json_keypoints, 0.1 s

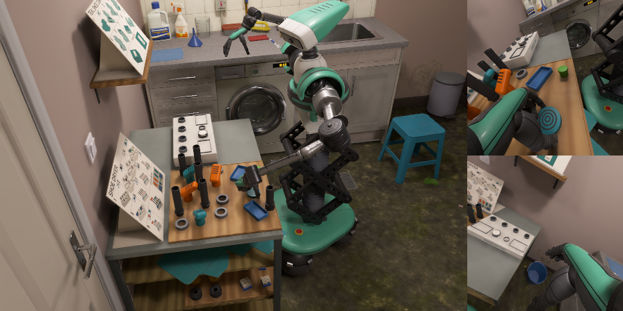R 340 -347 360, 1 20 -98, 100 0 1, 96, tips 15 -12 123, 21 106 124, 4 106 125, -13 107 122, -28 104 102. L 363 390 23, -22 -10 -97, -45 89 1, 36, tips 15 -11 125, 15 -81 125, 6 -43 74, -10 -40 66, -22 -39 59. Base. Camera 503 1637 1118, -4 -81 -58, -99 9 -6
{"right": {"points": [339.4, -370.4, 477.4, 282.1, -346.6, 359.4, 398.1, -346.4, 360.2], "thumb": [14.9, -12.0, 123.1], "index": [21.1, 105.7, 124.2], "middle": [3.9, 106.3, 125.3], "ring": [-12.5, 106.7, 121.6], "little": [-28.2, 104.4, 102.2]}, "left": {"points": [390.1, 402.5, 139.1, 350.7, 415.5, 23.1, 375.9, 365.2, 22.5], "thumb": [14.7, -11.1, 124.5], "index": [14.6, -81.4, 125.2], "middle": [6.5, -43.4, 73.7], "ring": [-9.7, -39.9, 65.9], "little": [-21.6, -39.3, 59.3]}, "base": [0.0, 0.0, 0.000]}

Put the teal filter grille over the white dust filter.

{"right": {"points": [339.5, -369.9, 477.6, 282.2, -346.2, 359.6, 398.2, -346.0, 360.3]}, "left": {"points": [389.9, 403.0, 138.7, 353.6, 409.7, 22.7, 372.0, 373.0, 22.0], "thumb": [15.7, -14.1, 124.5], "index": [15.6, -76.4, 125.2], "middle": [6.5, -43.4, 71.3], "ring": [-9.7, -40.3, 63.5], "little": [-20.6, -39.3, 56.3]}, "base": [0.2, 0.0, 0.000]}
